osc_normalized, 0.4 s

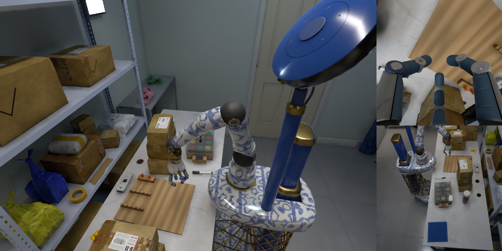R 388 95 191, -1 0 -100, 100 5 -1, 31, tips 0 -23 147, 20 11 147, -20 12 147. Base. Camera 148 797 1041, 19 -81 -56, -98 -21 -3

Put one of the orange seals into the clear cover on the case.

[0.283, -0.146, 0.069, 0.004, -0.004, -0.432, 0.57, 0.000, 0.000, 0.000, 0.000, 0.000, 0.000, 0.000, 0.000, 0.000, 0.000, 0.000, 0.000]
